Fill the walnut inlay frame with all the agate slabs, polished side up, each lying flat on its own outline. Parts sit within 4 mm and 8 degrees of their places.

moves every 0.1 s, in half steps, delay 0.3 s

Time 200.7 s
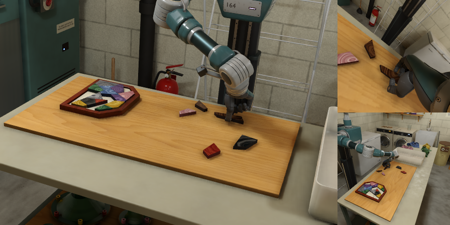C526 R562660581500600500535500593011t517528606i518564608m506543574r490540566l479539560e511587617

Rm500500497r500500497
Rm500500497r500500497l500500498
Rm500500497r500500497l500500498
R502496501
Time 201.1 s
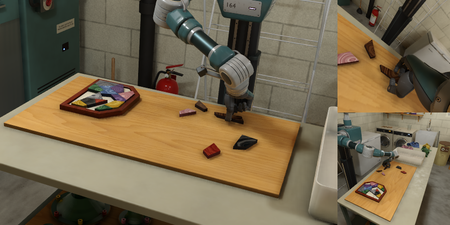C526 R562660581500600500535499593010t517528606i518564608m506543570r490540562l479540556e511587617

R502488501m500500497r500501497l500501498
R501474503501500498500
R497462503501502498500t500507497m500500497l500501498
R484458503500510500500
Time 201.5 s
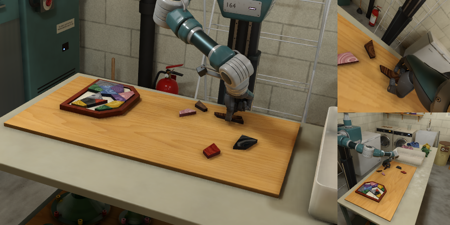C526 R562659580500600500535500593010t517528607i518564608m506543567r490540559l479540554e510586617

R468460502500520500500m500501498r500501499l500501499
R436470502500536500500
R406482502500552500500
R381492502500566500500m500501500r499501499
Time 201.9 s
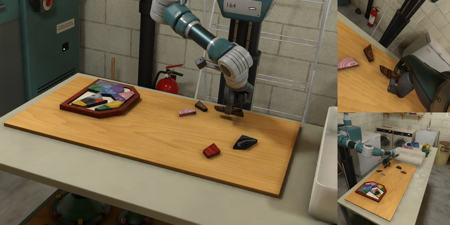C526 R559652581501600500540499592010t517528607i518564608m506543564r490541557l478541552e504582618

R368496504500576500500
R363498505500580500500
R364498503500578500500
R364500503500578500500
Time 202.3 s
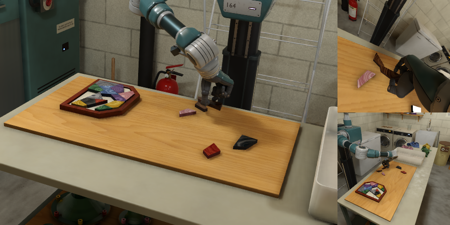C526 R538648580501600500573499568011t517528607i518564608m506545563r490542556l478542551e481580632

R364500503500578500500
R362500502497578501500
R365498501497578501500
R367500502499578502500
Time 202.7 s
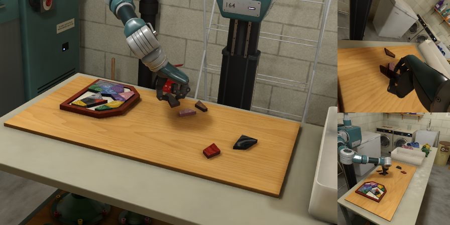C526 R508648581501600500599499516011t517528607i518564608m506545563r490542556l478542551e464580652

R371502501500576500500
R386508502500566500500e483494545
R408510503499554502500
R441510501499536502500
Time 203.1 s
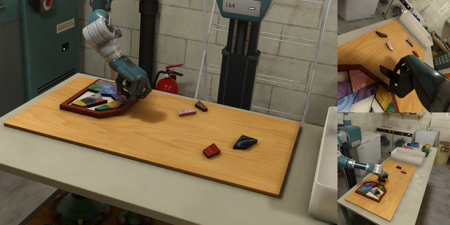C526 R479649581501600500591499460011t517528607i518564608m506545563r490542556l478542551e456579668

R468510502499520502500
R489508501499508502500
R499504502
hold
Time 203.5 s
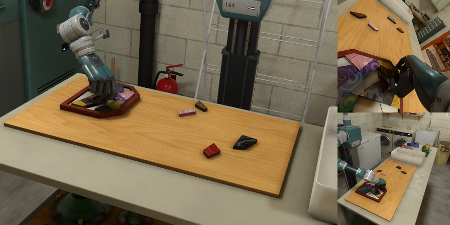C526 R461651581501600499572499431011t517528607i518564608m506545563r490542556l478542551e454578673

hold
R502498501
hold
hold
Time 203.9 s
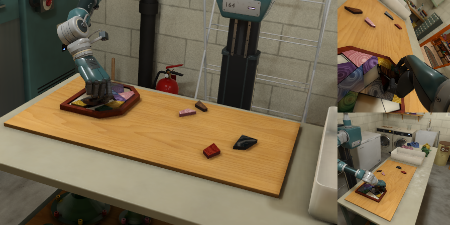C526 R460652581500600499571499429011t517528607i518564608m506545563r490542556l478542551e454578673

R504500499504498499500
R505502497507498498500
R505504497506498500500
R504508499
R504508501
R504508501
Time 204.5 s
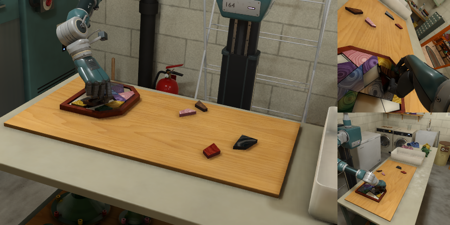C526 R460653581501600502571501430011t517528607i518564608m506545563r490542556l478542551e455579670

R504504501500500500500
R504502501
hold
R502500501
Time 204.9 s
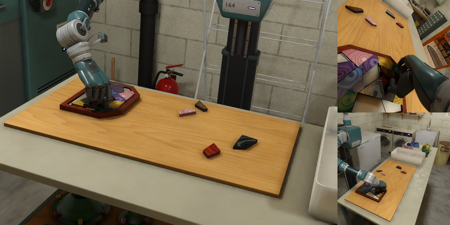C526 R460655581501600503572502430011t517528607i518564608m506545563r490542556l478542551e455580670

hold
hold
hold
hold
hold
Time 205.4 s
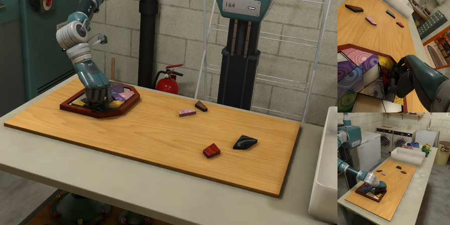C526 R460655581501600503572502430011t517528607i518564608m506545563r490542556l478542551e455580669

R506496502
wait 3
Rt500504498i500496498
Rt501500500i500499500
Rt500499500i500501500
Rt500498500i500502500
Rt499497500i500503500
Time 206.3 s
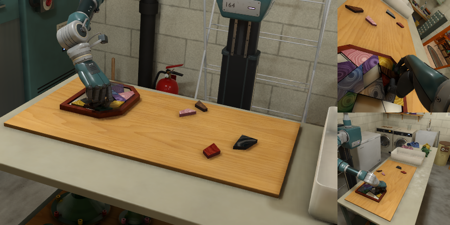C526 R461655581501600503572502430011t517528607i518564608m506545563r490542556l478542551e455580670

Rt499498500i499503500m500499503r500499502l500499501
Ri500502500m500499507r501497503l500498504
Rm500498507r500499506l500499503
Rm500499507l501499505
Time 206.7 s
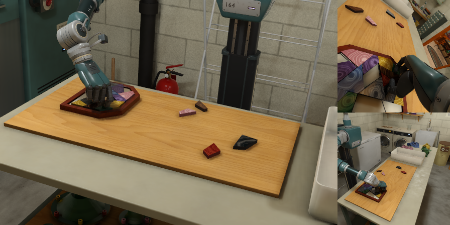C526 R461655581501600503572502430015t517526607i518566608m506545563r490542556l478542551e455580670

Rm500500505r500500503l501499504
Rr500500502l501499504
Rr500500502l500500502
Rm500500501r500500502l500500502
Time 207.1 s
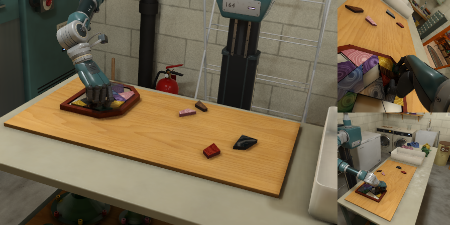C526 R461655581501600503572502430015t517525607i518568608m506543571r490541562l478540556e455580669

Rr500500502
R504496501r500500502
R504490501
R504484501
R509480499t500495500i499505500
